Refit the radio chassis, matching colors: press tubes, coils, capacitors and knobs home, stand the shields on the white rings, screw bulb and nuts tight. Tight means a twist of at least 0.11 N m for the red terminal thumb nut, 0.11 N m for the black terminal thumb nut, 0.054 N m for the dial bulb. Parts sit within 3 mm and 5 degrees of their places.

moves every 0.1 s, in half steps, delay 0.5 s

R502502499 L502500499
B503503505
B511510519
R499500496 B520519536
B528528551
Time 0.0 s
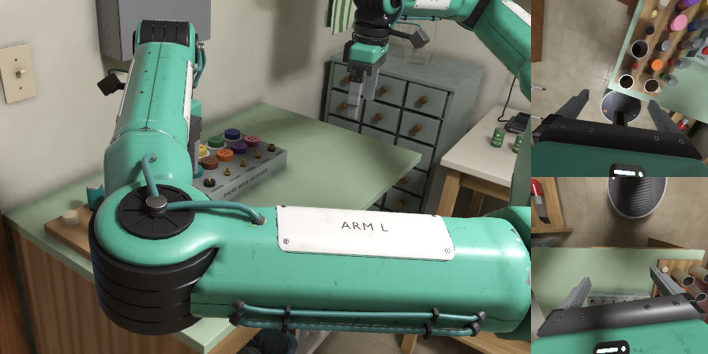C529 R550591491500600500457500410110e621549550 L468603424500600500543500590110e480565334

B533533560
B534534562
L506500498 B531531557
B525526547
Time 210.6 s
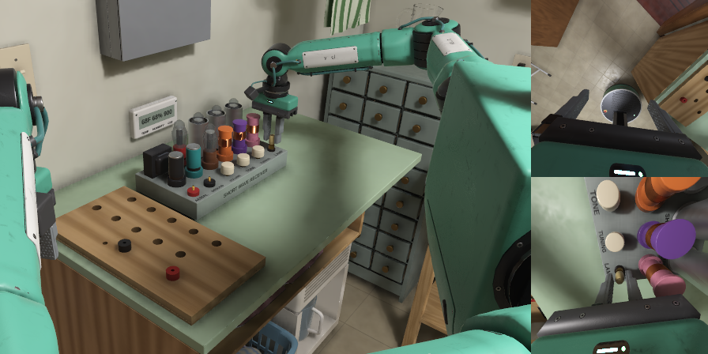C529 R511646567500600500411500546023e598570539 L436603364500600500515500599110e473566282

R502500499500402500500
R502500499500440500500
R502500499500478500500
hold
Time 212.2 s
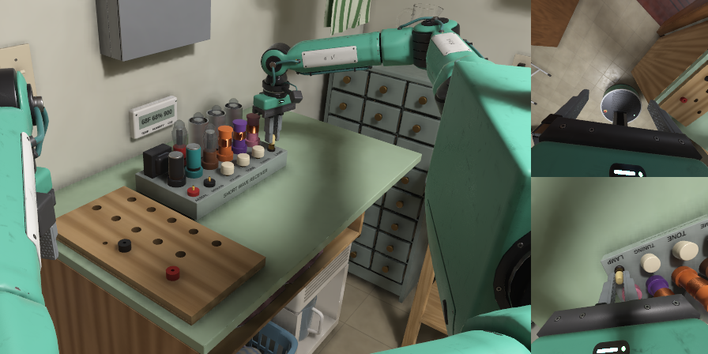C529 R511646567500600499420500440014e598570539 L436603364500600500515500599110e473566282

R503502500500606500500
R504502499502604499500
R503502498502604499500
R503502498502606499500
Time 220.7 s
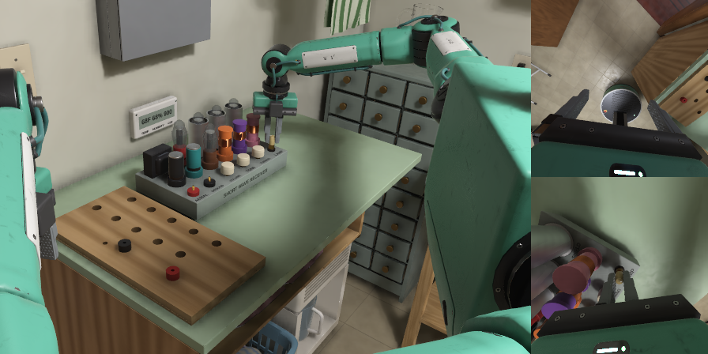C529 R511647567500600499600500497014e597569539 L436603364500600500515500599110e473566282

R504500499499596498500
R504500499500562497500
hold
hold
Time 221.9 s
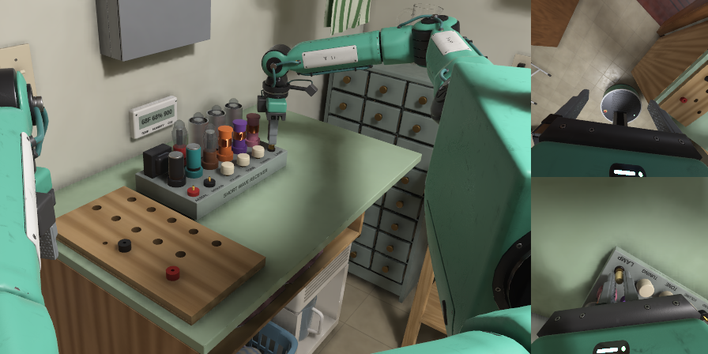C529 R511647567500600499508499400014e597568539 L436603364500600500515500599110e473566282

R500500497501456502500
R500500497501418502500
R503500498500400500500
R503500498500396500500
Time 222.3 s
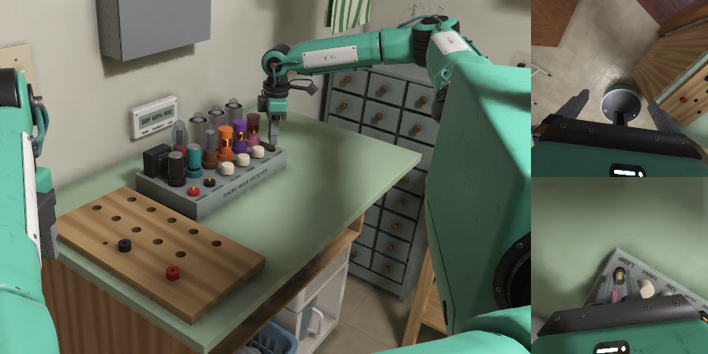C529 R512647567500600499508499400022e597569539 L436603364500600500515500599110e473566282

R502500499500394500500
R502500499500394500500
R502500499500396500500
R502500499498396501500
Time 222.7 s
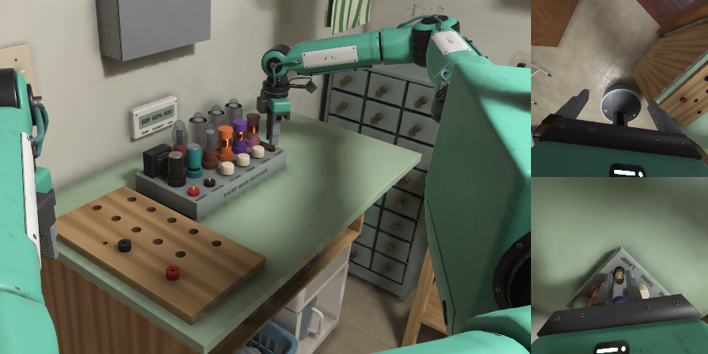C529 R512647567500600499539499408022e597568539 L436603364500600500515500599110e473566282

R502500499498396501500
R502500499500394500500
R503500498500396500500
R503500498500396500500
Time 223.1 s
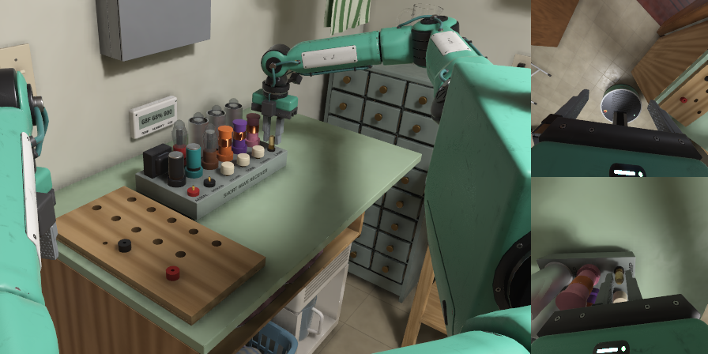C529 R512647567501600499593499462022e597569539 L436603364500600500515500599110e473566282

R502500499500396500500
R502500499498396501500
R502500499498396501500
R502500499501394502500
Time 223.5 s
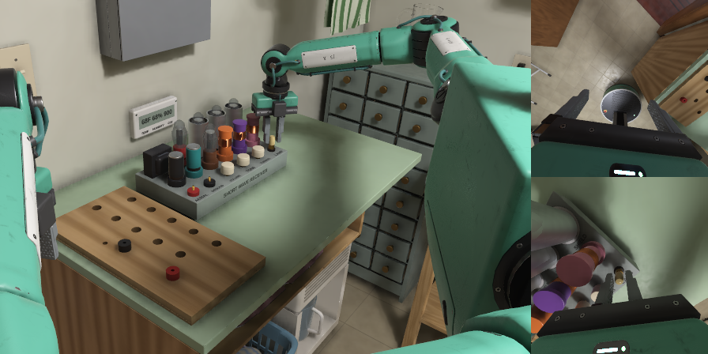C529 R512647567501600499592500539022e597569539 L436603364500600500515500599110e473566282

R500500497501394502500
R502500499498396501500
R502500499498396501500
R502500499500396500500
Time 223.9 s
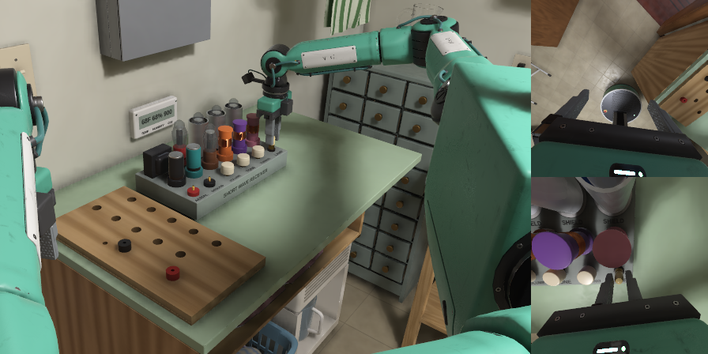C529 R512647567501600499538500593022e597569539 L436603364500600500515500599110e473566282

R503500498500396500500
R502500496500394500500
R502500499500396500500
R502500499500404500500
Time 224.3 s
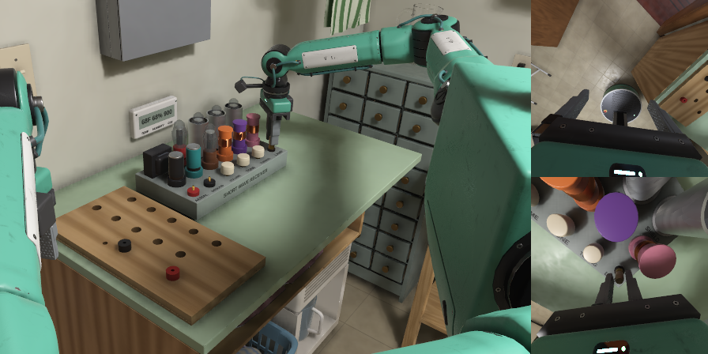C529 R512647567500600500461500592022e597568539 L436603364500600500515500599110e473566282

R502500499500440500500
R502500499500478500500
hold
R503500498500500500488
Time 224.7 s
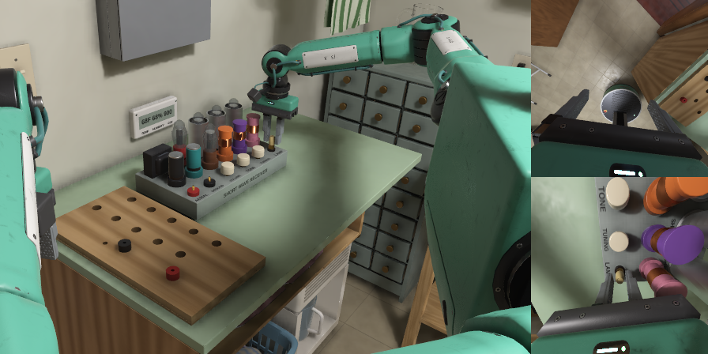C529 R512647567500600500407500537022e597568539 L436603364500600500515500599110e473566282

hold
hold
hold
R503500498500508500500
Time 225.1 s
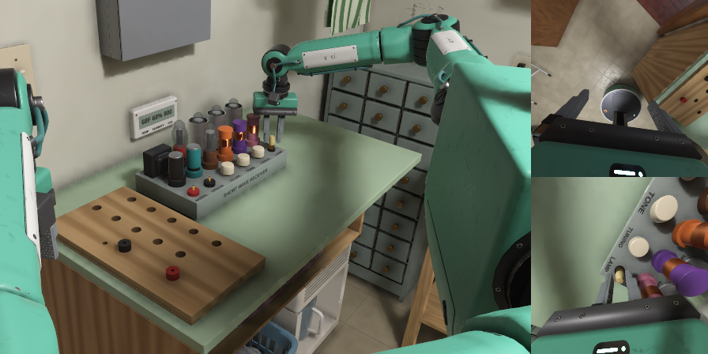C529 R512647567500600500400500491022e597568539 L436603364500600500515500599110e473566282

R503500498500542500495
R503500498500580500500
R503500498500598500500
R503500498500600500500
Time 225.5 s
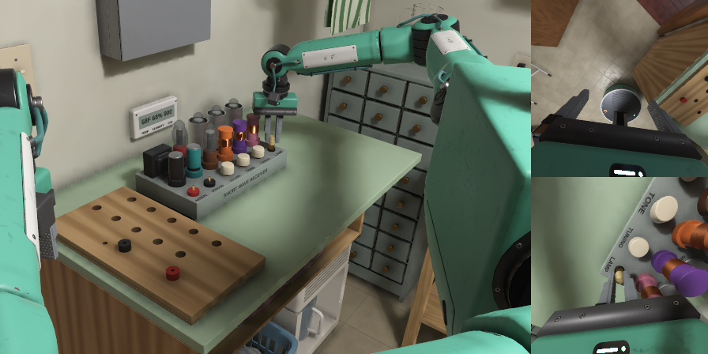C529 R512647567500600500400500491015e597568539 L436603364500600500515500599110e473566282

R502500499500600500500
R502500499502600499500
R502500499502602499500
R502500499503602500500
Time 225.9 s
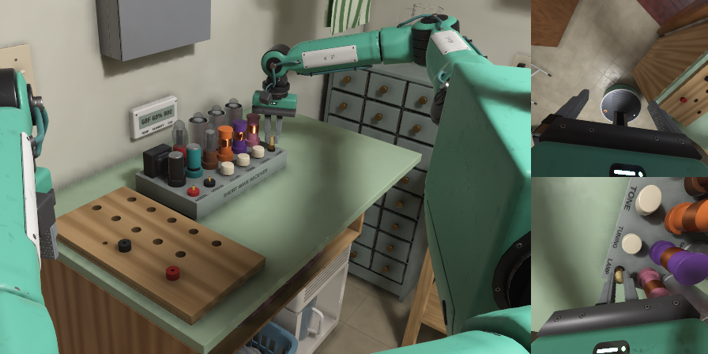C529 R512647567500600500402500522014e597568539 L436603364500600500515500599110e473566282

R502500499503600500500
R503500500502600499500
R503500500502600499500
R503500500502600499500
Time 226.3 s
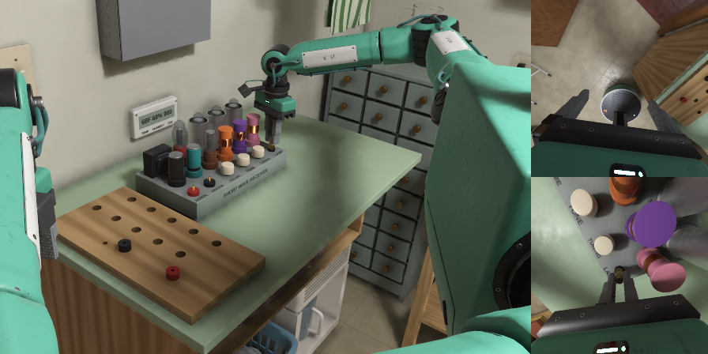C529 R512647567500600499443501582014e597568539 L436603364500600500515500599110e473566282

R503500500502602499500
R503500500502600499500
R503500500502600499500
R503500500502600499500
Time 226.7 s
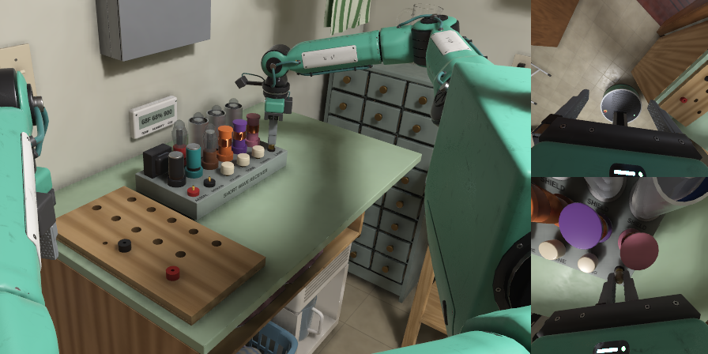C529 R512647567500600499515501599014e597568539 L436603364500600500515500599110e473566282

R503500500502600499500
R503500500502602499500
R503500500502600499500
R504500499502594499500
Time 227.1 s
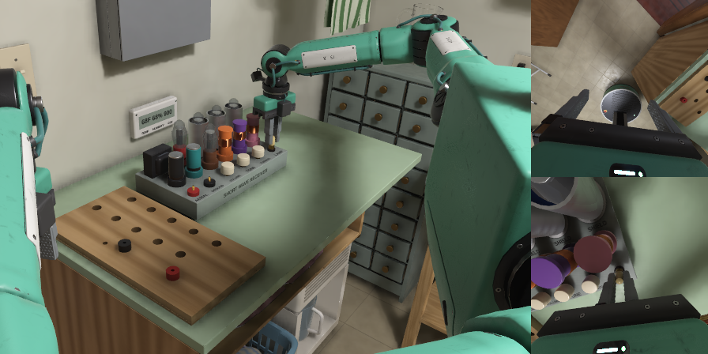C529 R512647567500600499579500562014e597568539 L436603364500600500515500599110e473566282

R504500499500558497500
R504500499499520498500
hold
hold
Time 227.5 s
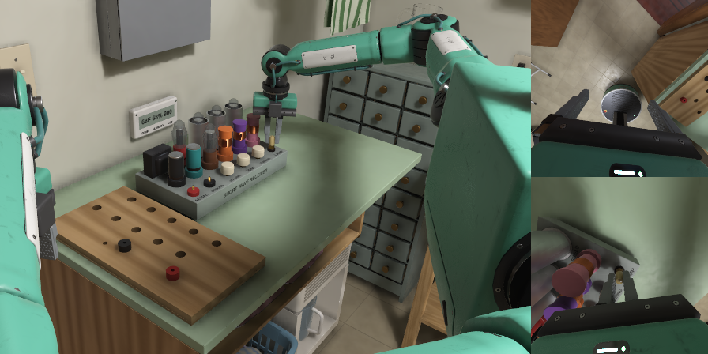C529 R512647567500600499600500491014e597568539 L436603364500600500515500599110e473566282

R504500499502500499510
hold
hold
hold
